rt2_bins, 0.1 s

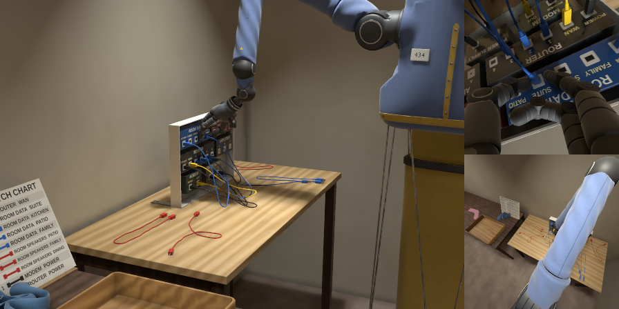R 250 -902 1098, 13 -71 -69, 92 -18 36, 0, tips 0 -29 173, 15 12 178, -15 -25 119. Base. Camera 2126 532 1573, -80 -55 -23, -57 82 0

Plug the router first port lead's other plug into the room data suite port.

0 128 128 128 128 128 128 255 128 128 128 128 127 127 128 128 128 128 128 128
